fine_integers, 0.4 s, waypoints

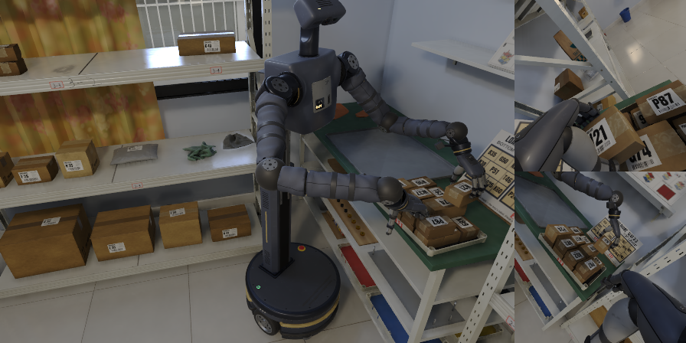R 559 -195 246, 3 13 -99, 23 96 14, 96, tips 15 -12 123, 21 106 124, 4 106 125, -13 107 122, -28 104 102. L 631 216 180, -1 0 -100, -92 38 1, 68, tips 17 -4 125, 21 -87 126, 4 -87 125, -12 -86 122, -27 -86 109. Base. Camera 807 -1077 940, -60 61 -52, 73 68 -4
55891,-19476,24563,3611,30992,2122,9600,1500,-1209,12305,2110,10568,12423,396,10635,12531,-1254,10674,12161,-2816,10440,10221,63057,21573,17989,17426,-26001,-142,6835,1687,-354,12456,2055,-8684,12559,393,-8693,12546,-1249,-8608,12180,-2695,-8639,10910,0,0,0

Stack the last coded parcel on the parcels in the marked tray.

55877,-19384,24542,3641,30981,2112,9600,1492,-1200,12307,2112,10562,12425,393,10631,12533,-1256,10666,12164,-2816,10434,10224,67573,16737,16956,15492,-27337,-36,5365,1602,-1826,12422,2113,-7824,12564,407,-8361,12527,-1207,-8351,12167,-2704,-8642,10908,1,6,0
